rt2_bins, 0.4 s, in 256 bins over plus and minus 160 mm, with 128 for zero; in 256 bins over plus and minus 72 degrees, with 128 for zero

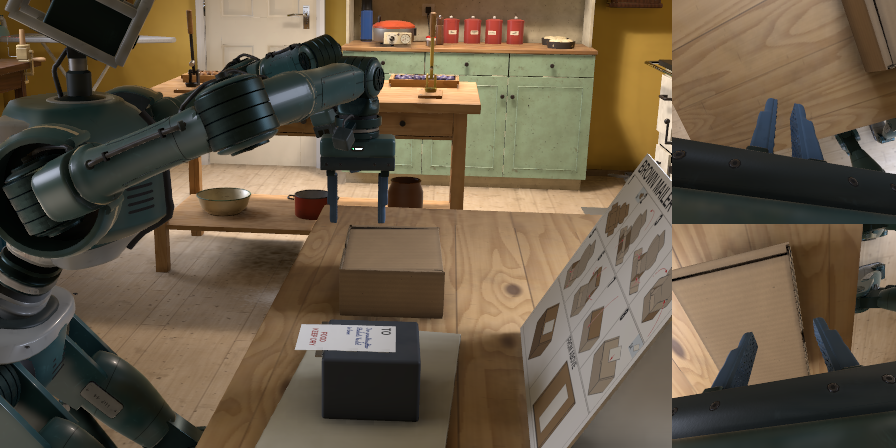R 463 -52 136, 1 0 -100, -100 1 -1, 62. L 460 239 154, 34 0 -94, -61 -76 -22, 16. Base. Camera 478 -1391 500, -3 96 -27, 100 4 1

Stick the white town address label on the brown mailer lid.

0 128 128 128 128 128 128 112 128 128 128 128 128 128 218 128 132 127
